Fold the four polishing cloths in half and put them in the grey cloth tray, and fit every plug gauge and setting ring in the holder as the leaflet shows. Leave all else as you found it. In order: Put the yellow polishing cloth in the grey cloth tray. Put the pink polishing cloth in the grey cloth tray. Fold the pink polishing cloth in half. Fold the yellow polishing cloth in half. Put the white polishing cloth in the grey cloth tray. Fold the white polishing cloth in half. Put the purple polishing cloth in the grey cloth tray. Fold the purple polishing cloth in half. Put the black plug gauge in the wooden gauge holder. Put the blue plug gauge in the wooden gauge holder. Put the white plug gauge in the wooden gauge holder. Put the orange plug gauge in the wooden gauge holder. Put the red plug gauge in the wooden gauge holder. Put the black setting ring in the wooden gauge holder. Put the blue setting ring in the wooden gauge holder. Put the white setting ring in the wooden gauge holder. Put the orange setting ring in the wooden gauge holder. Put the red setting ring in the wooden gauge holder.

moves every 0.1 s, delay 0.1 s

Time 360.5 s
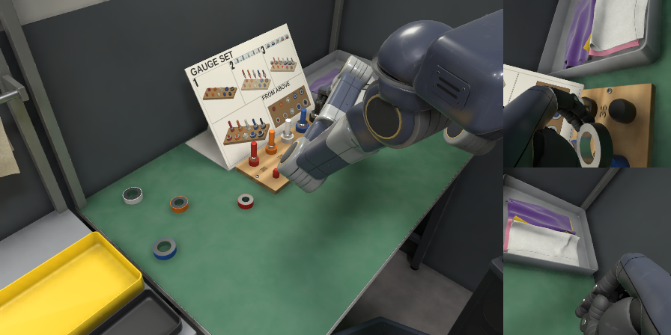C541 R644632507497600509468491594000t521544580i517548624m506543574r490540566l478539560e631646447 L559675505477597499498498400049t516486625i524422625m506422625r490457556l478458551e530642414

L508499505501496507500
L508500505501496507500
L508500505500497507500
L509500505500497507500
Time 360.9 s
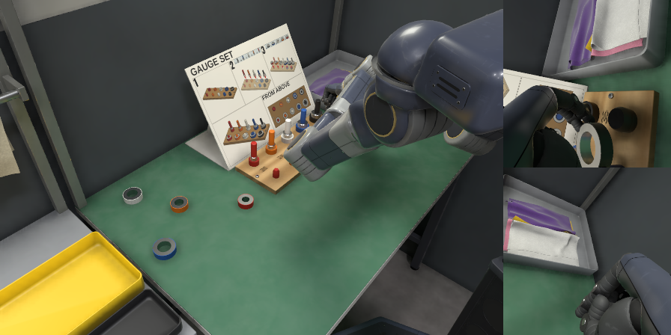C541 R644632508497600509468491594000t521544580i517548624m506543574r490540566l478539560e631646447 L562675508467594498503499400049t517486625i524422625m506422625r490457556l478458551e534639420

L508500505500496508500t500473494i499514498m499513497
L508500505501496508500
L508500505501497507500
L508501505500497507500
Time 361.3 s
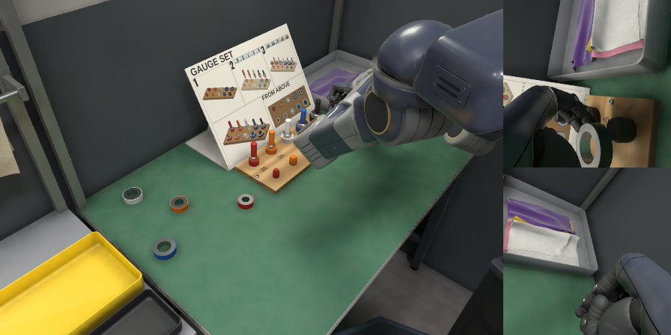C541 R644632508497600509468491594000t521544580i517548624m506543574r490540566l478539560e631646447 L565676511457590496509500400049t516486624i524423625m506422625r490457556l478458551e539636426

L507503505500497506500
L507505505501497505500
L506505504501498504500
L504503503501499503500
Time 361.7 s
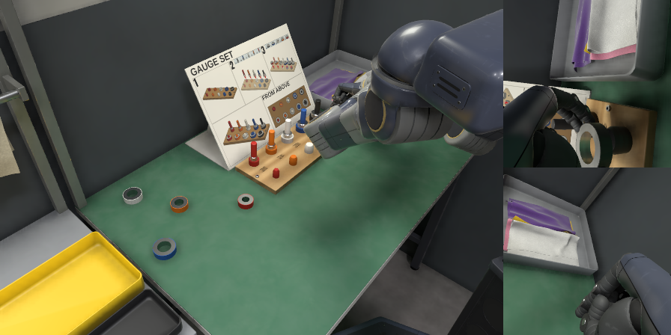C541 R644632508497600509468491594000t521544580i517548624m506543574r490540566l478539560e631646447 L568678513451587494513501401049t516485624i524423625m505422625r490457556l478458551e544634430

hold
L500500499
hold
hold
hold
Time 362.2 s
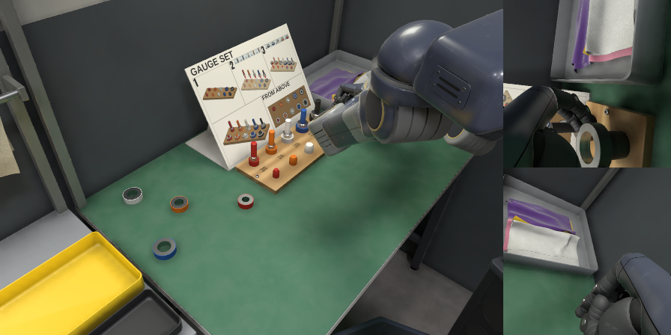C541 R644632508497600509468491594000t521544580i517548624m506543574r490540566l478539560e631646447 L568679514449586495513502401049t516485624i524423625m505422625r490457556l478458551e546633431

hold
L500500499
hold
L500501499499499499500
L500502498
L500503499
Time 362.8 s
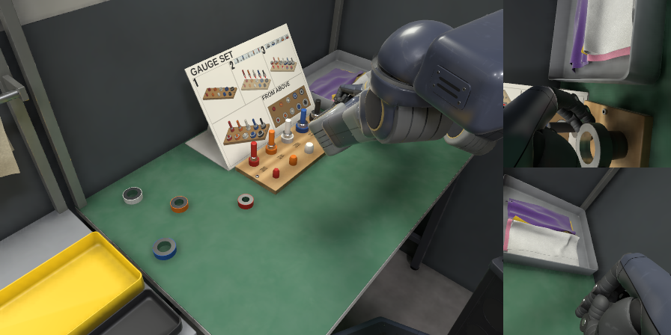C541 R644632508497600509468491594000t521544580i517548624m506543574r490540566l478539560e631646447 L569680514450586493514501401049t516485624i524423625m505422625r490457556l478458551e546633431

L500503499
L500503498501500499500
L500503498
L499504499
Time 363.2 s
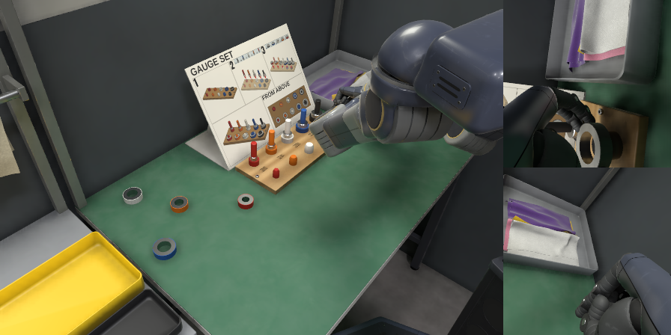C541 R644632508497600509468491594000t521544580i517548624m506543574r490540566l478539560e631646447 L569681514450587494514501401049t516485624i524423625m505422625r490457556l478458551e546633431

L499504499
L499504499
L499504499
L499504499
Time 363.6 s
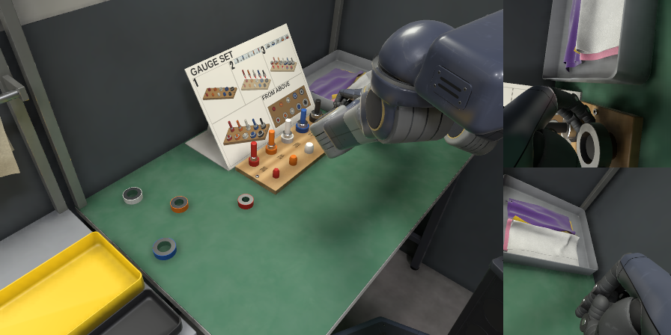C541 R644632507497600509468491594000t521544580i517548624m506543574r490540566l478539560e631646447 L569683514451587494514501401049t516486624i524423625m505422625r490457556l478458551e547634430

L499504499
L499503499
L498503499
L498503499
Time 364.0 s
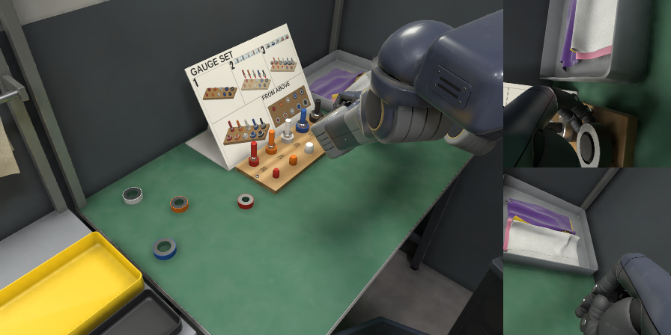C541 R644632508497600509468491594000t521544580i517548624m506543574r490540566l478539560e631646447 L569685514451587494514501401049t516486624i524423625m505422625r490457556l478458551e547634430

L498503499
L498503499
L499499499
hold
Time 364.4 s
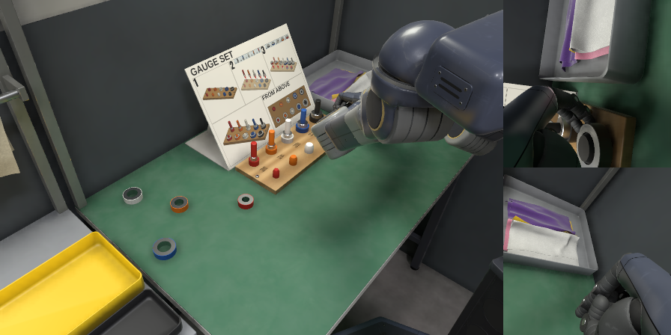C541 R644632507497600509468491594000t521544580i517548624m506543574r490540566l478539560e631646447 L569686514451587494514502401049t516486624i524423625m505422625r490457556l478458551e548634430

hold
hold
hold
Lt499473494m501513496
Lt499475495i498512498m501512497
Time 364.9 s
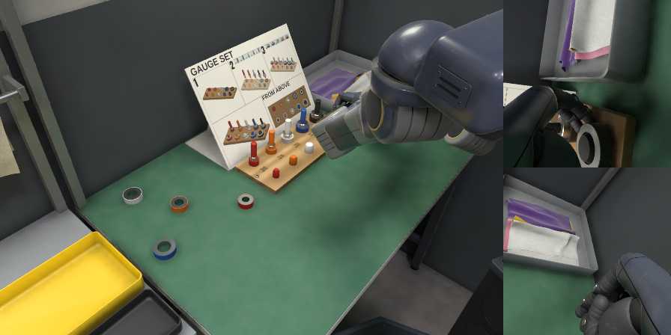C541 R644632508497600509468491594000t521544580i517548624m506543574r490540566l478539560e631646447 L569686514451587494514501401049t516486624i524423625m506422625r490457556l478458551e548634430

L498499498t500489499i499505499m500505499
Lt501500500i500499500m499500500
Lt500502500i500498500m499498500
Lt499503500i500497500m500497500
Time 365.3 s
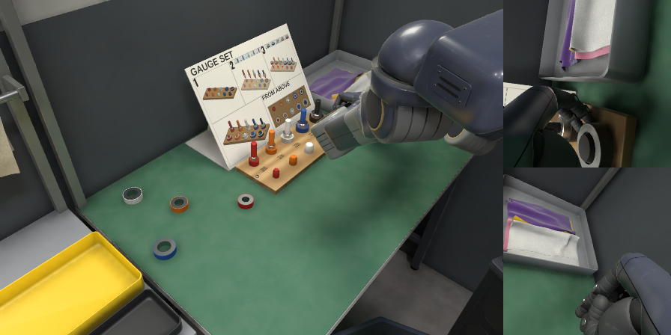C541 R644632508497600509468491594000t521544580i517548624m506543574r490540566l478539560e631646447 L569686514451587494514501401052t517488625i524421625m506421626r490457556l478458551e547634430

Lt499503500i500497500m500496500
L500499499t499508500i500491500m500491500r500502502l500501501
Lt499508500i500491500m500491500r500502506l501502505
Lt499505500r500500505l500502504
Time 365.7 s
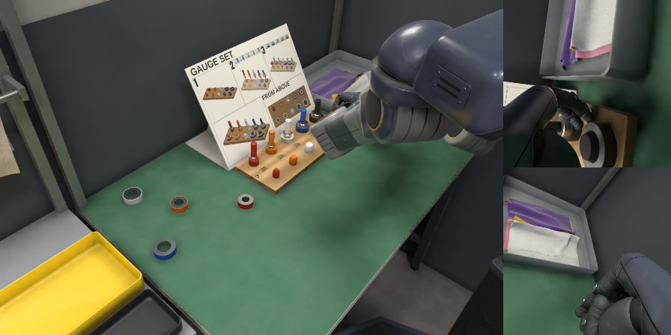C541 R644632507497600509468491594000t521544580i517548624m506543574r490540566l478539560e631646447 L568686514450587494514501401064t516493625i524415625m506414626r490459557l478459551e547634430

Lr500500503l501502504
Lr500500502l500501504
Lt500499500m501501500r500501505l501501505
L500494498l500499503
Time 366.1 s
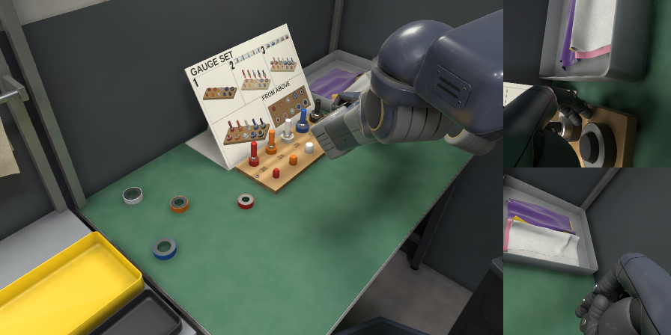C541 R644632508497600509468491594000t521544580i517548624m506543574r490540566l478539560e631646447 L569686514450587494514501401071t515496625i524411625m506410626r490459563l478461558e547634430

L500486498r500500502l501500502
L499476498r500500501
L498467497
L491468486501497498500
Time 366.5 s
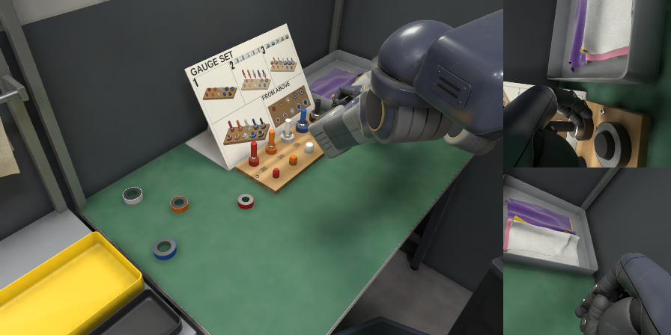C541 R644632508497600509468491594000t521544580i517548624m506543574r490540566l478539560e631646447 L568676513451587494514502401070t515496625i524411625m507411626r490460566l479461560e545633430

L481474472502494497500
L473482462502492496500
L471488458503490496500e478518470
L471492457503490496500e481518467
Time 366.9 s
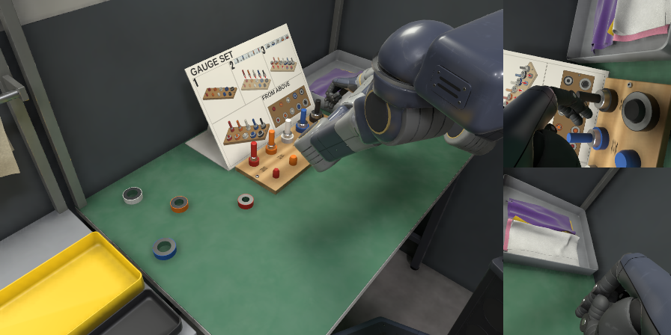C541 R644632507497600508468491594000t521544580i517548624m506543574r490540566l478539560e631646447 L559667499457590493525505403070t515496625i524411625m507411626r490460566l479461560e536640420

L471493457502490495500e485519464
L470494458502490495500e490519462
L469494458503490496500e494518459
L468495459502491496500
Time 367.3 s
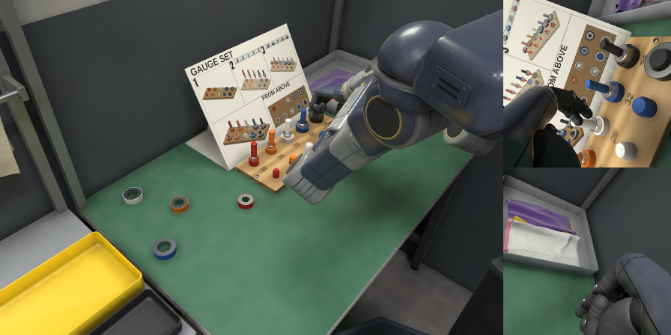C541 R644632507497600508468491594000t521544580i517548624m506543574r490540566l478539560e631646447 L546665481465593492539507408070t515496625i524411625m507411626r490460566l479461560e531648403

L466497460502492497500
L465499461502493497500
L464499463502493497500
L464499464502493497500
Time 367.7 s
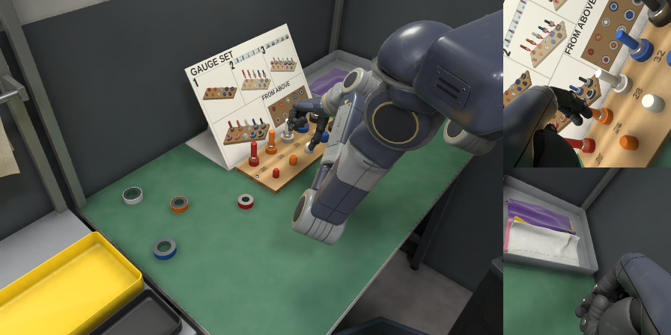C541 R644632507497600509468491594000t521544580i517548624m506543574r490540566l478539560e631646447 L530664465471595492549507413070t515496625i524411625m507411626r490460566l479461560e538656382

L464500464502493497500
L464500463502493498500
L464499463502494498500
L464499464501494498500
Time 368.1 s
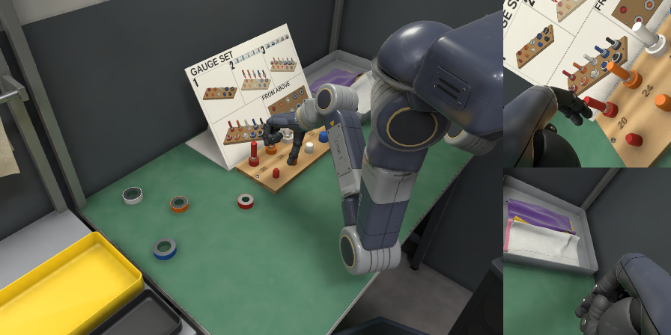C541 R644632507497600509468491594000t521544580i517548624m506543574r490540566l478539560e631646447 L515664449477597492558508419070t515496625i524411625m507411626r490460566l479461560e563658370

L463500464501494497500
L463501464502493497500
L462500464503493497500
L462501465502493497500
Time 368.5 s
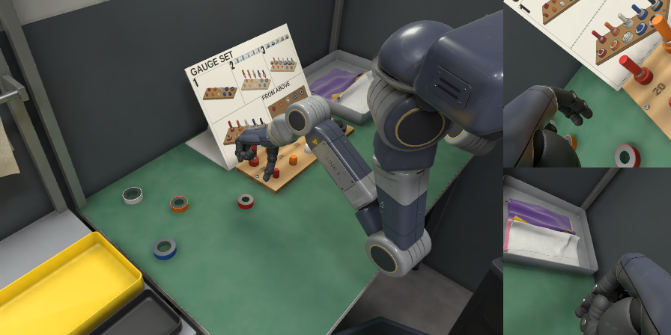C541 R644632508497600509468491594000t521544580i517548624m506543574r490540566l478539560e631646447 L498664434482598493566507425070t515496625i524411625m507411626r490460566l479461560e570658372

L461501467502493497500
L461502468503493497500
L460502468503492496500
L459503468502492496500
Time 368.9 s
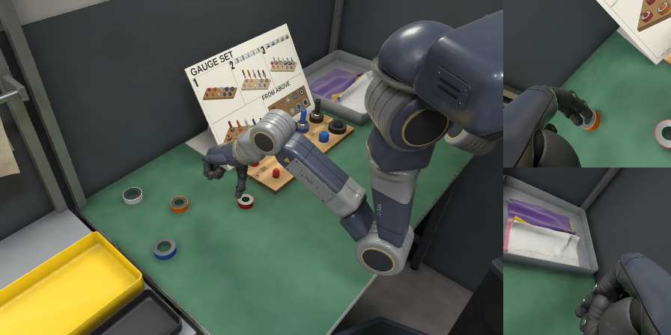C541 R644632507497600509468491594000t521544580i517548624m506543574r490540566l478539560e631646447 L483665422487599495573506432070t515496625i524411625m507411626r490460566l479461560e564658373

L459503469503492497500e468499491
L460503469503492497500
L460503468502492496500
L461505470503492496500
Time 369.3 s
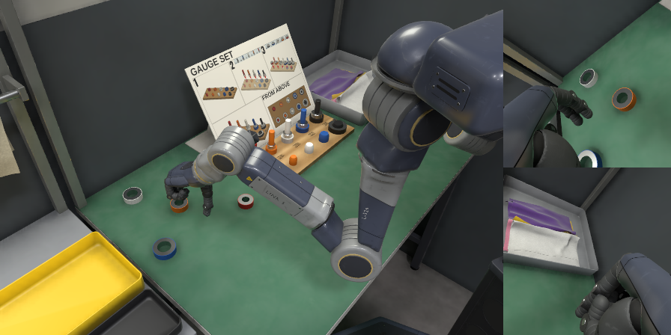C541 R643632507497600509468491594000t521544580i517548624m506543574r490540566l478539560e631646447 L463667407495600498582503443070t515496625i524411625m507411626r490460566l479461560e547658369

L462509471503492497500
L472517478502494498500
L486526488
L497528496
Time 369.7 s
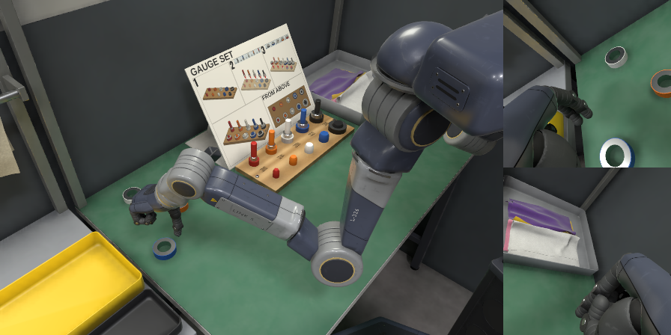C541 R643631507497600509468491594000t521544580i517548624m506543574r490540566l478539560e631646447 L451673398499600501587501450070t515496625i524411625m507411626r490460566l479461560e540656366

L502523500
L502517500
L501514500
L501512499
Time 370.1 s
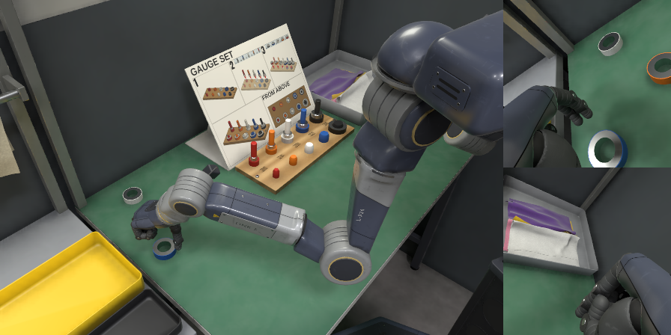C541 R643632507497600509468491594000t521544580i517548624m506543574r490540566l478539560e631646447 L451682397499600501587502450070t515496625i524411625m507411626r490460566l479461560e544657368

L501511499
L501509499
L501508500
L501506500
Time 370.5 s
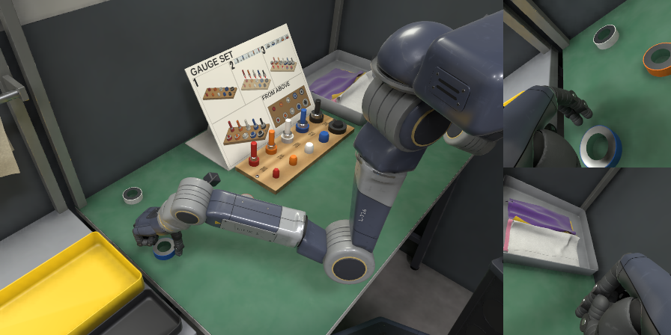C541 R643632507497600509468491594000t521544580i517548624m506543574r490540566l478539560e631646447 L451688397499600501587502450070t515496625i524411625m507411626r490460566l479461560e546657368

L501504500
L501502499
hold
hold
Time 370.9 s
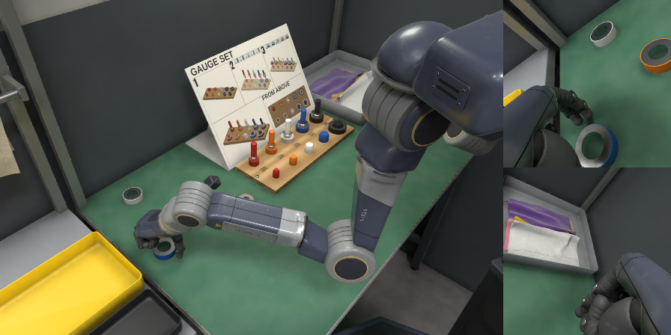C541 R643632507497600509468491594000t521544580i517548624m506543574r490540566l478539560e631646447 L451689398498600501587502450070t515496625i524411625m507411626r490460566l479461560e546658369

hold
hold
L501499500
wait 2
L501502500t500499500i499502500m500502500
L501504500t500496500i499505500m500505500
hold
L501500500t500496500i500505500m500505500
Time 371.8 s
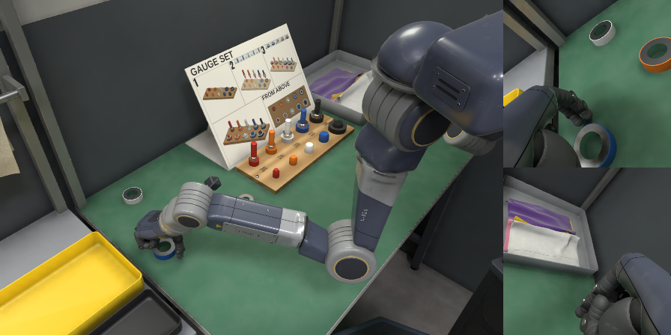C541 R643632507497600509468491594000t521544580i517548624m506543574r490540566l478539560e631646447 L451690398499600501587502450065t515494625i523414625m507414626r490460566l479461560e547658369

Lt500496500i500505500m500505500
Lt500496500i500505500m500505500
Lt500496500i500505500m500506500
Lt500496500i500505500m500506500
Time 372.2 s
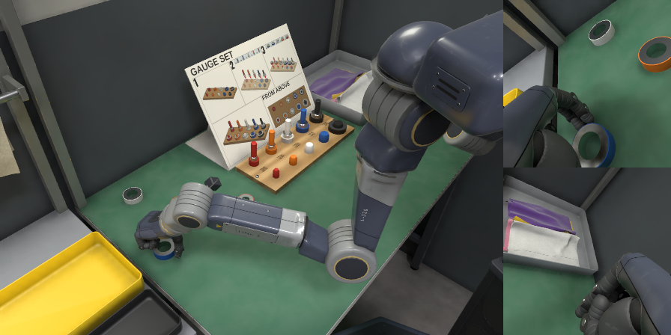C541 R643631507497600509468491594000t521544580i517548624m506543574r490540566l478539560e631646447 L451690398498600501587502450055t515489625i523420625m506420626r490460566l479461560e547658369

Lt500496500i500505500m500506500
Lt500496500i500505500m500501499
Lt500501500i500501500
Lt500491499i500504499m500506498r500500499l500500499
Lt501481497i499508499m499511498r500500497l500500497
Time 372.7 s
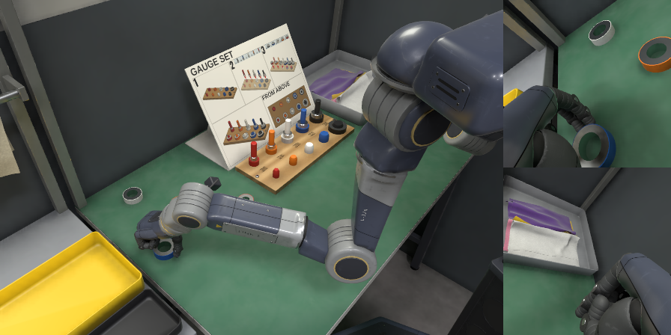C541 R643632507497600509468491594000t521544580i517548624m506543574r490540566l478539560e631646447 L451690398498600501587502450048t515487625i524424625m506423625r490460566l479461560e547658369

Lt502473495i499512498m499514497
Lr500500497l501500497
Lt502473494i499513497m500515496r500500497l501499497
L501499499
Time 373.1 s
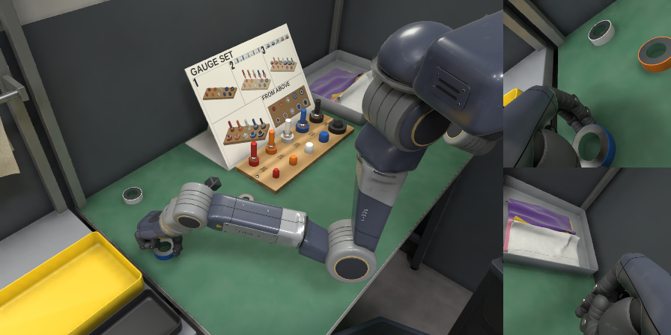C541 R643632507497600509468491594000t521544580i517548624m506543574r490540566l478539560e631646447 L451690398498600501587502450045t515485624i524425625m506425625r490460562l479461556e547658369

Lr500500497l500500498
Lt501473494r500500497l500500498
hold
Lr500499497l500499498
L501496499
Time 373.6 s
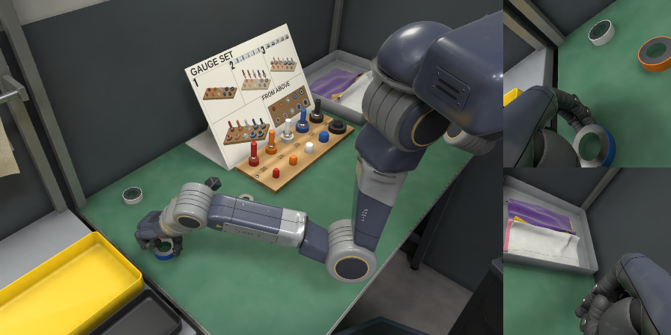C541 R643632507497600509468491594000t521544580i517548624m506543574r490540566l478539560e631646447 L451690398498600501587502450045t515485624i524426625m506425625r490460559l479460553e547658369

L501493499
L501487500r499499499l500499499
L501481500
L502473501
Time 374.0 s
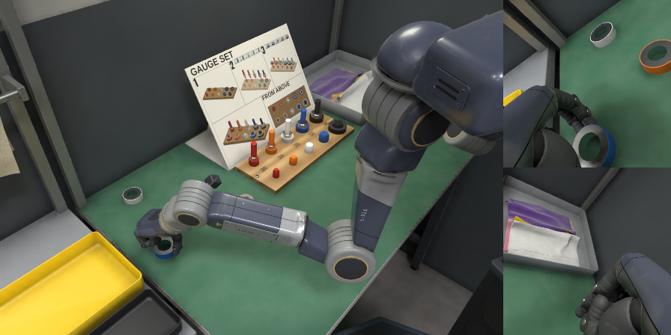C541 R643631507497600509468491594000t521544580i517548624m506543574r490540566l478539560e631646447 L451688398499600501587502450045t515485624i524426625m506425625r490459557l479459552e546658369

L506470503r500498499l500499499
L517475512500503500500
L528483522500505500500
L534491527500506500500
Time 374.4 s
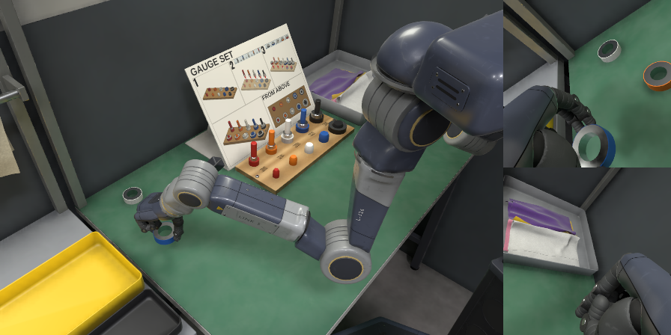C541 R643631507497600509468491594000t521544580i517548624m506543574r490540566l478539560e631646447 L456676402498600501585502448045t515485624i524426625m506425625r490457556l478458551e547658369

L536495527500506500500
L536497528500506499500
L535498528500506499500
L535498528500507500500
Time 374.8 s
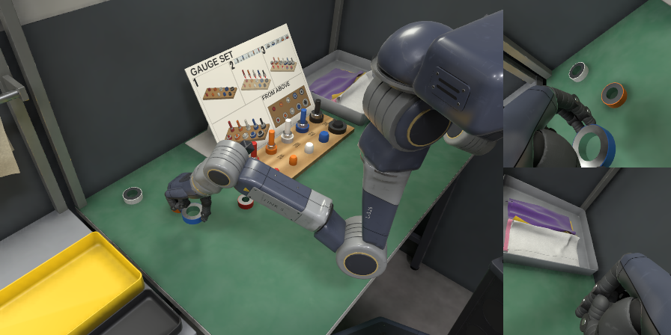C541 R643632507497600509468491594000t521544580i517548624m506543574r490540566l478539560e631646447 L471674414499600501580501440045t515485624i524426625m506425625r490457556l478458551e556659373

L536498527501507500500
L536497528501506500500
L535497528500506500500
L535497528500506500500
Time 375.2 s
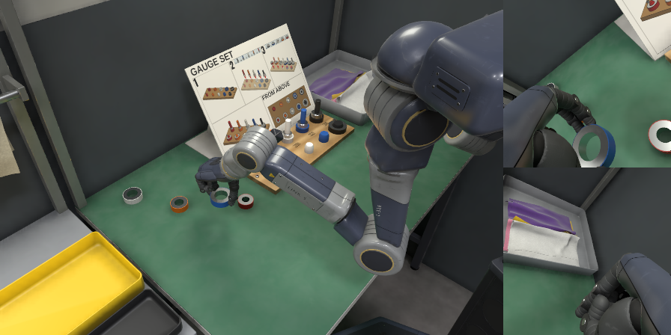C541 R643632507497600509468491594000t521544580i517548624m506543574r490540566l478539560e631646447 L487674427498600501574502433045t515485624i524426625m506425625r490457556l478458551e565658373

L535498527500506499500
L535498527500507499500
L535498528500507500500
L535497529501506500500
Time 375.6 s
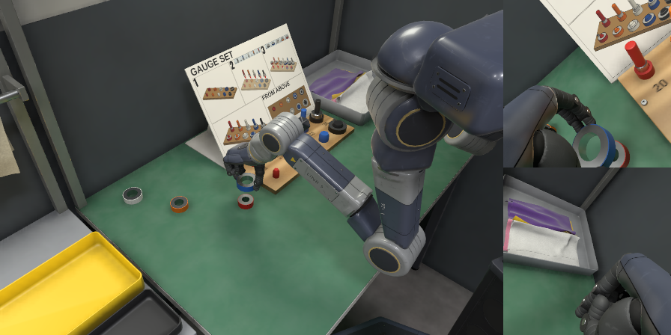C541 R644632507497600509468491594000t521544580i517548624m506543574r490540566l478539560e631646447 L502673439499600501567501426045t515485624i524426625m506425625r490457556l478458551e569658372

L534497529501506500500
L532498530500507500500
L530499532500507500500
L529499533500507499500
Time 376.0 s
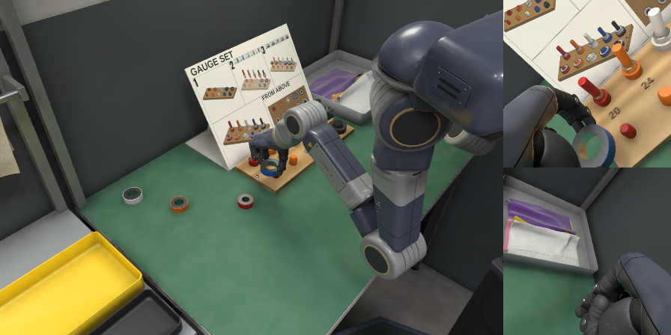C541 R644632507497600509468491594000t521544580i517548624m506543574r490540566l478539560e631646447 L516672453499600501559502420045t515485624i524426625m506425625r490457556l478458551e562658371

L529498533500508499500e456499507
L529498533501508500500e452496512
L528499533501507500500e453494519
L529499534500507500500
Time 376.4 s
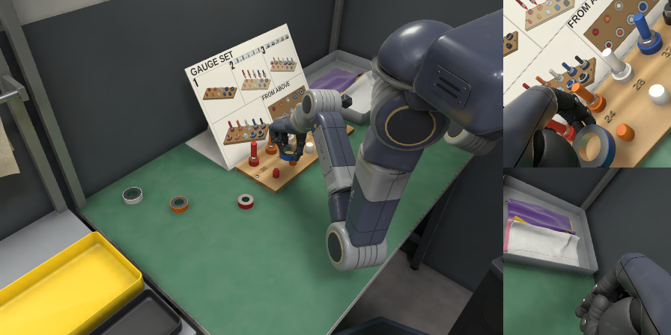C541 R643632507497600509468491594000t521544580i517548624m506543574r490540566l478539560e631646447 L529672468499600501550502413045t515485624i524426625m506425625r490457556l478458551e543657376

L529498534500507500500
L529498534501507499500
L529498533501508499500
L529498533501508500500
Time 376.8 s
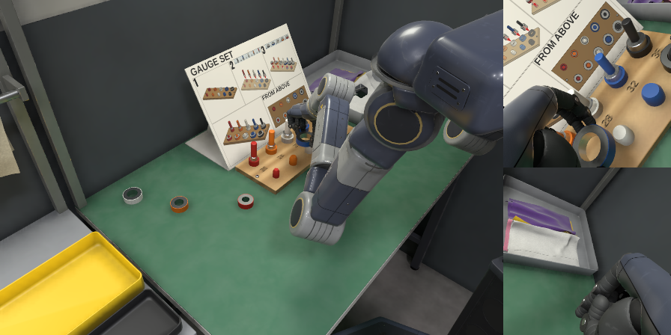C541 R643632508497600509468491594000t521544580i517548624m506543574r490540566l478539560e631646447 L542672483499600501540501409045t515485624i524426625m506425625r490457556l478458551e530652391

L528498533501507500500
L525499529501506500500e493485533
L520501523501505499500
L512508514501503499500t503473494i498513498
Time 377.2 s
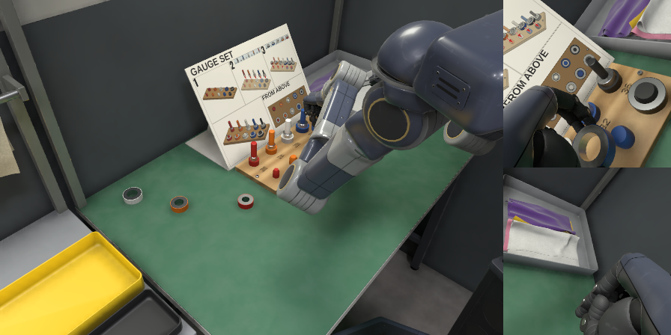C541 R644632508497600509468491594000t521544580i517548624m506543574r490540566l478539560e631646447 L552672496499600501532501405045t515485624i524426625m506425625r490457556l478458551e528647403

L505514506501502500500
L501514500
L500509498500500500500
L499504499
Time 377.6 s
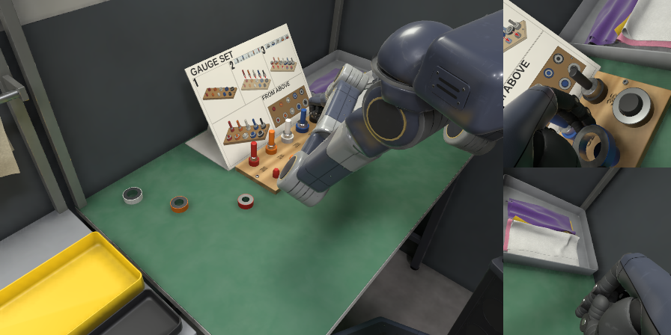C541 R644632507497600509468491594000t521544580i517548624m506543574r490540566l478539560e631646447 L556678500500600502528502404045t516485625i524426625m506425625r490457556l478458551e529646405

hold
L500499499
hold
hold
hold
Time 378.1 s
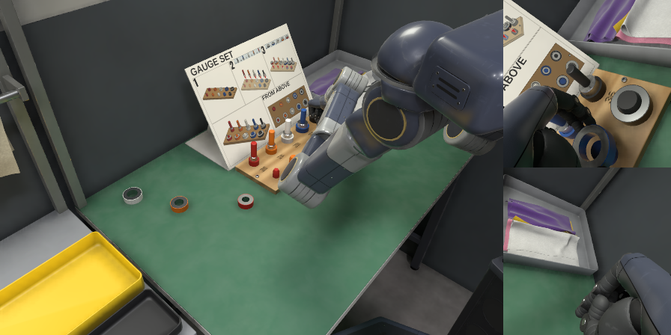C541 R644632507497600509468491594000t521544580i517548624m506543574r490540566l478539560e631646447 L555679500500600502529502404045t516485625i524426625m506425625r490457556l478458551e529647405

hold
L499499498
hold
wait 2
Lt501473494i498513497m500514497
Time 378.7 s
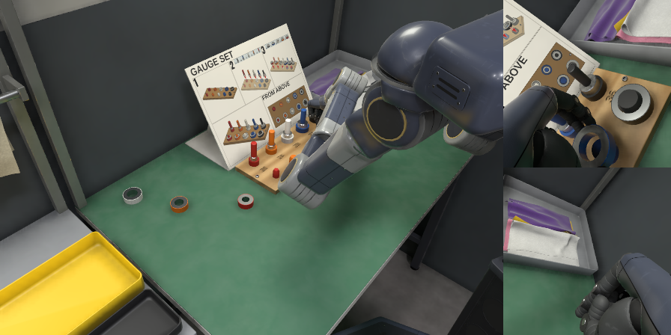C541 R644632507497600509468491594000t521544580i517548624m506543574r490540566l478539560e631646447 L555679500500600502529502404045t516485625i524426625m506425625r490457556l478458551e529647405

L501500499
L501501500500500501500
L500502500
L500502499501500501500
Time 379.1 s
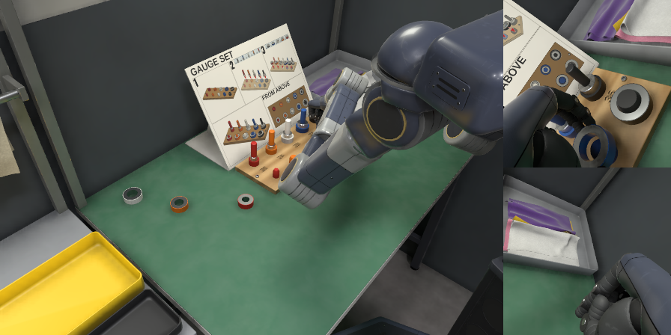C541 R644632507497600509468491594000t521544580i517548624m506543574r490540566l478539560e631646447 L555679500499600501529502404045t515485625i523426625m506425626r490457556l478458551e529647405

L500503499
L500504499
L500504499
L500504499
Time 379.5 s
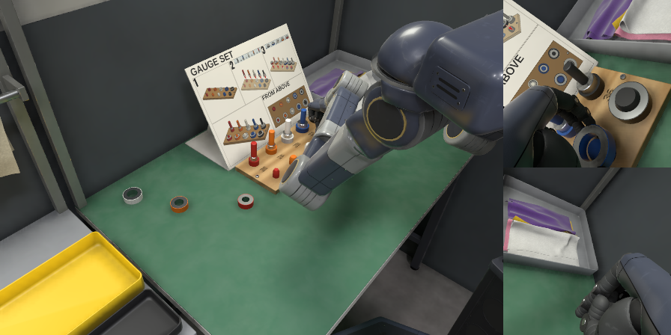C541 R644632507497600509468491594000t521544580i517548624m506543574r490540566l478539560e631646447 L555681500498600502529503404045t515485625i523426625m506425626r490457556l478458551e529647404

L501503499
L500504499
L500504499
L500504499
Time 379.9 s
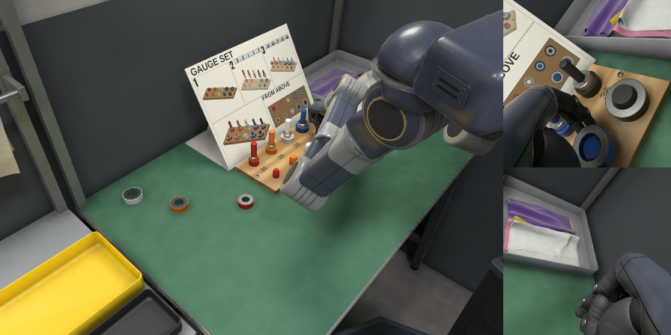C541 R644632507497600509468491594000t521544580i517548624m506543574r490540566l478539560e631646447 L555684500498600502529503404045t515485625i523426625m506425626r490457556l478458551e530648403

L500503499
L500503499
L500504499t500473493
L500504499
